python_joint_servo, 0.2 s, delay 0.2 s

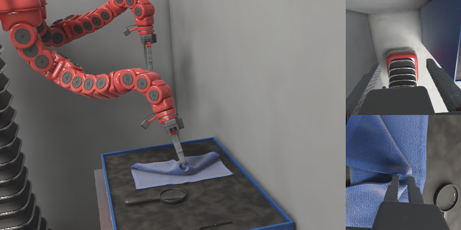R joints -1 18 27 11 21 -28 -36, 597 -584 56, 19 -35 -92, -7 -94 34, 14. L joints 25 37 -32 5 21 -40 47, 591 -66 285, 0 0 -100, 0 -100 0, 80. Torso joints 844. Camera 314 -1892 638, 19 93 -30, 97 -22 -7
right.servo_j([-0.023, 0.310, 0.476, 0.186, 0.374, -0.495, -0.631])
right.gripper.move(0.014)
left.servo_j([0.444, 0.644, -0.555, 0.093, 0.369, -0.693, 0.824])
left.gripper.move(0.080)
torso.move(0.844)

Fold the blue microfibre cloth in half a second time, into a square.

right.servo_j([-0.012, 0.319, 0.470, 0.177, 0.353, -0.489, -0.656])
right.gripper.move(0.036)
